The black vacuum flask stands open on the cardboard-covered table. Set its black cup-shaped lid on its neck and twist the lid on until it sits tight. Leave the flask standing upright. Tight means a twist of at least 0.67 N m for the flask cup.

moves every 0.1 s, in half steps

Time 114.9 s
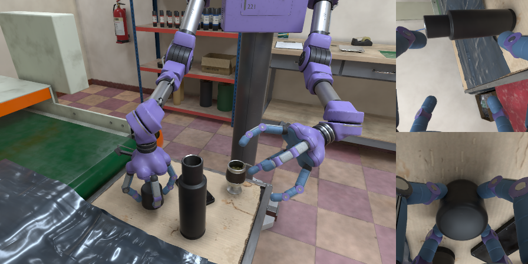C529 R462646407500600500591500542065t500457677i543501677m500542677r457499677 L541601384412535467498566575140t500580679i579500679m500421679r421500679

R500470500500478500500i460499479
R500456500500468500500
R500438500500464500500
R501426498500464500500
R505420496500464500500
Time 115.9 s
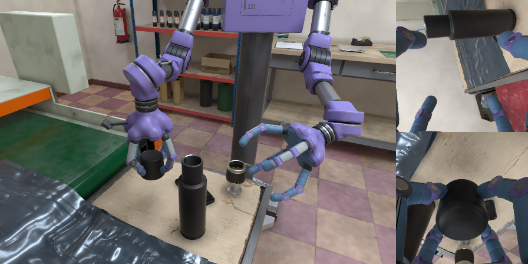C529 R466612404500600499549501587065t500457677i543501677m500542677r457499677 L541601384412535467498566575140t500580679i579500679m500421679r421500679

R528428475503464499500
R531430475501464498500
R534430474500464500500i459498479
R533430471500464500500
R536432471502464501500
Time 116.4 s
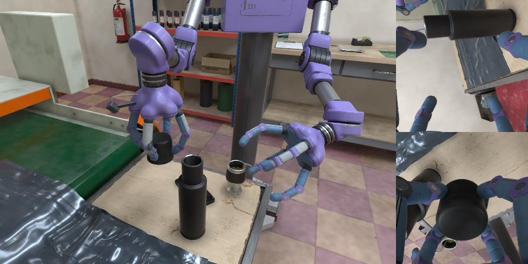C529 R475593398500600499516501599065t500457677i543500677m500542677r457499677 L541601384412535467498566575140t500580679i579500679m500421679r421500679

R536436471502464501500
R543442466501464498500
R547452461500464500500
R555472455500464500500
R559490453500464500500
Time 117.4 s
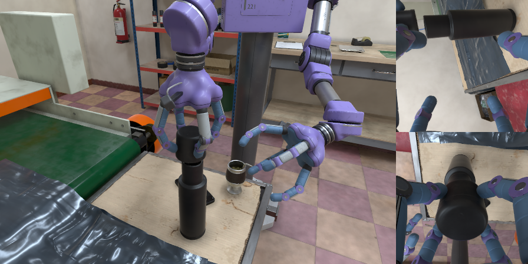C529 R496579380500600500457500590065t500457677i543500677m500542677r457499677 L541601384412535467498566575140t500580679i579500679m500421679r421500679

hold
hold
R501502498500500500500
R501508498
R501512498
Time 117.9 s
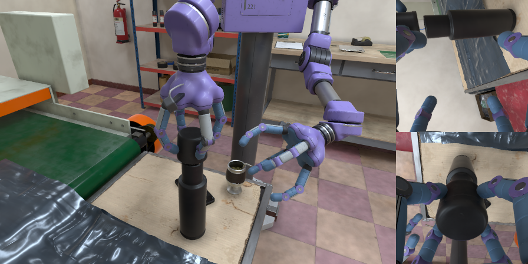C529 R497580379500600500456500590065t500457677i543500677m500542677r457499677 L541601384412535467498566575140t500580679i579500679m500421679r421500679

R500516500
R500520500
R500524500i459497479r540502479
R500528500
R500532500
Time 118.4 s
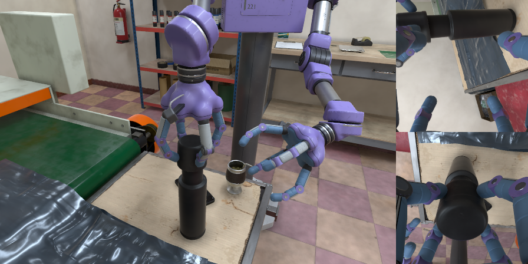C529 R497586379500600500456500590065t500457677i543500677m501542677r457500677 L541601384412535467498566575140t500580679i579500679m500421679r421500679

R500536500
R500538500
R500534500
R500528500
R500520500
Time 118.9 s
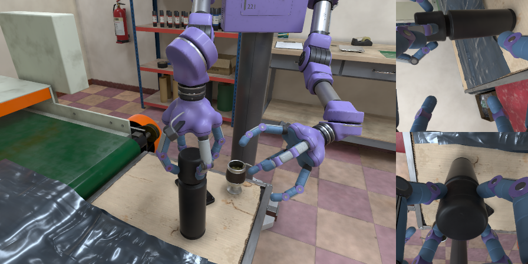C529 R497595379500600500456500590065t500457677i543500677m501542677r457500677 L541601384412535467498566575140t500580679i579500679m500421679r421500679

R500512500
R500510500
R500512500
hold
hold
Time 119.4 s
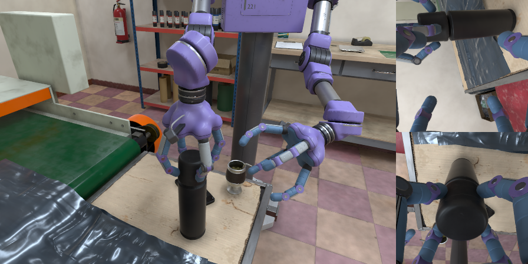C529 R497596379500600500456500590065t500457677i543500677m501542677r457500677 L541601384412535467498566575140t500580679i579500679m500421679r421500679

R499512502500508500500
R499512502500522500500
R499512502500540500500
R499512502500556500500
R499512502500566500500i459497478m497461479
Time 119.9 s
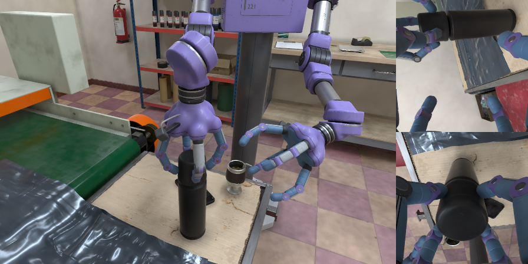C529 R497596379500600500482500598065t500457677i543500677m501542677r457500677 L541601384412535467498566575140t500580679i579500679m500421679r421500679

R499512502500568500500
R499512502500568500500
R499512502500568500500
R499512502500568500500
R499512502500570500500
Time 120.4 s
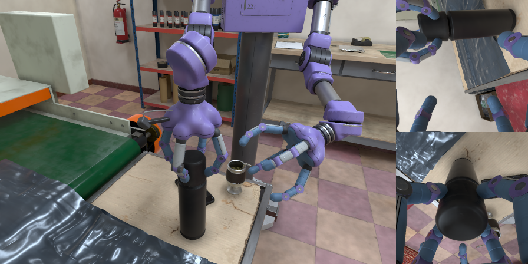C529 R497596379500600500543500590065t500457677i543500677m501542677r457500677 L541601384412535467498566575140t500580679i579500679m500421679r421500679

R499512502500570500500
R499512502500568500500
R499512502500568500500
R499512502500568500500
R499512502500568500500
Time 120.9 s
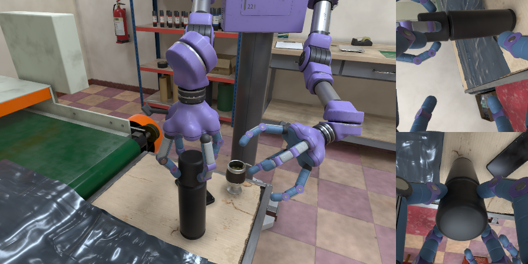C529 R497597379500600500588500547065t500457677i543500677m501542677r457500677 L541601384412535467498566575140t500580679i579500679m500421679r421500679

R499512502500568500500
R499512502500568500500
R499512502500568500500
R499512502500568500500
R499512502500568500500
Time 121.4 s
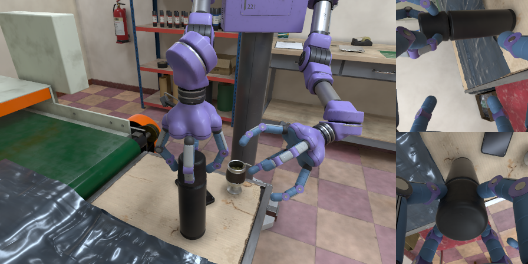C529 R497597379500600500599500487065t500457677i543500677m501542677r457500677 L541601384412535467498566575140t500580679i579500679m500421679r421500679

R499512502500568500500
R499512502500568500500
R499512502500568500500
R499512502500568500500
R499512502500568500500
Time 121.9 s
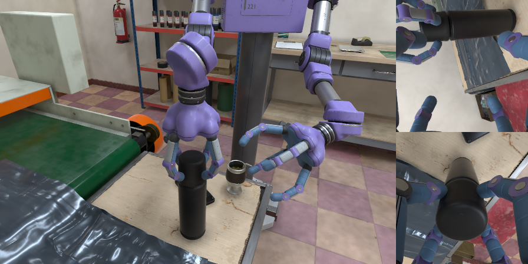C529 R497597379500600500572500431065t500457677i543500677m501542677r457500677 L541601384412535467498566575140t500580679i579500679m500421679r421500679

R499512502500568500500
R499512502500568500500
R499512502500568500500
R499512502500568500500
R499512502500568500500
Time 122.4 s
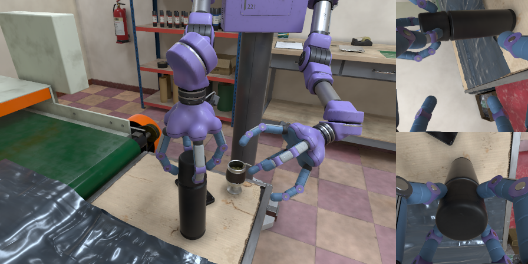C529 R497597379500600500518500402065t500457677i543500677m501542677r457500677 L541601384412535467498566575140t500580679i579500679m500421679r421500679

R499512502500568500500
R499510502500568500500
R499512502500568500500
R499512502500568500500
R499510502500570500500
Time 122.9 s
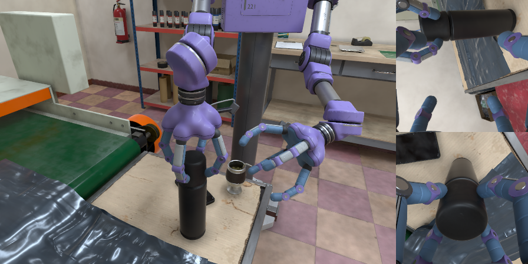C529 R497597379500600500457500410065t500457677i543500677m501542677r457500677 L541601384412535467498566575140t500580679i579500679m500421679r421500679

R499512502500570500500
R499512502500568500500
R499512502500568500500
R499512502500568500500
R499512502499568502500
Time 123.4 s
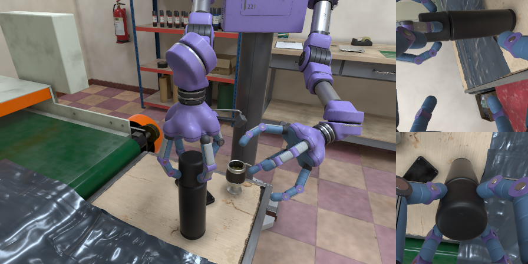C529 R497597379500600500412500452065t500457677i543500677m500542677r457500677 L541601384412535467498566575140t500580679i579500679m500421679r421500679

R499512502499568502500
R501512503500568500500
R499510502500568500500
R499512502500568500500
R499512502500568500500
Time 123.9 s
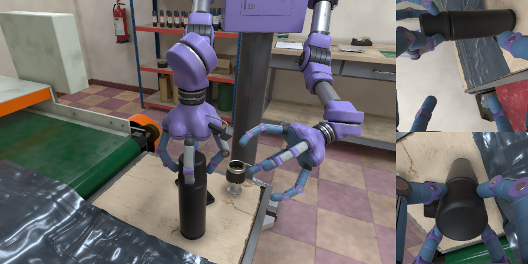C529 R497597379500600500401500513065t500457677i543500677m500542677r457500677 L541601384412535467498566575140t500580679i579500679m500421679r421500679

R499512502500568500500
R499512502500562500500m496461480r540501479
R499510502500550500500
R499510502499532502500
R501510503499514502500
